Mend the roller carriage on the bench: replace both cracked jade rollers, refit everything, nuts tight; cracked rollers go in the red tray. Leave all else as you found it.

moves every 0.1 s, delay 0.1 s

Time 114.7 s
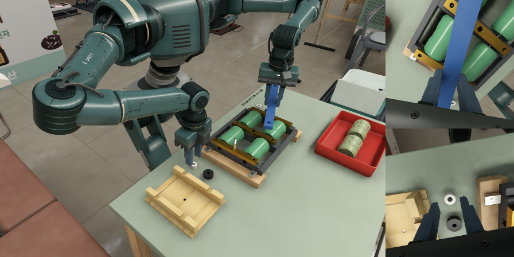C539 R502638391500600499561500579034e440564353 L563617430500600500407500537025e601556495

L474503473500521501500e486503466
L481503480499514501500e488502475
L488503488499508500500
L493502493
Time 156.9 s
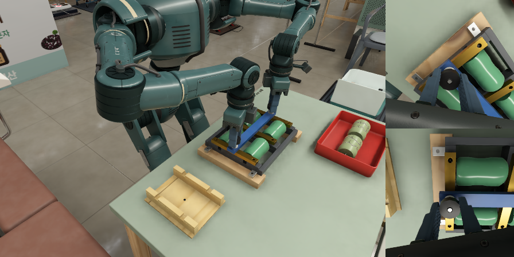C539 R532623394501600500555500583030e469558355 L568625438500600500480500402029e603563504

R500500499499555500500 L500501502500554500500
R500500499500555500500 L500501502500554500500
R500500499500555500500 L500501502500555500500e500494500
R499500499499554500500 L500501502500555500500
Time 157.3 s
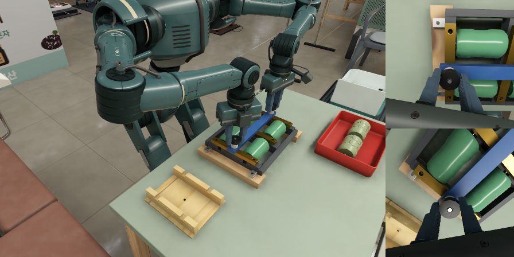C539 R532623394501600500599499515030e469560355 L568625437500600500414500449029e603562504

R499500499500554500500e501499501 L500501502500554500500
R499500499500555500500 L500501502500554500500
R499500499500555501500 L501501502500555500500
R499500499500554501500 L501501502500555500500
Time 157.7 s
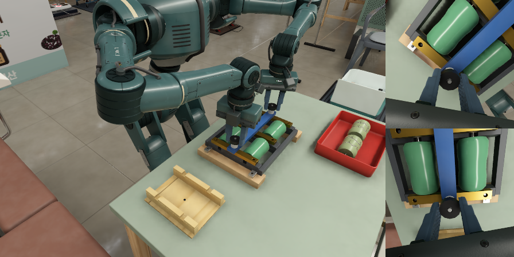C539 R532623394501600500578499437030e469560355 L567625437500600500404500529029e603560503

R499500499500554501500 L501501502500554499500
R499500499500555501500e500501500 L501501502500554499500
R499500499500556500500 L501501502500555499500
R499500500500556500500 L501501501500556499500
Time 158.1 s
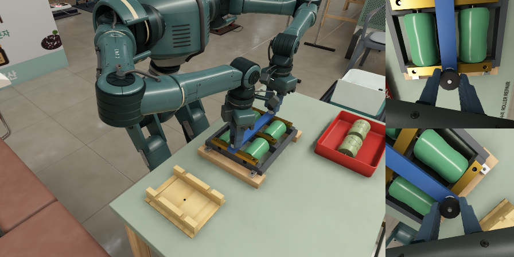C539 R532623394501600500507500400030e469561355 L567625438500600500457500590029e603560503

R501500500500482500500 L500500500500482500500
hold
hold
hold
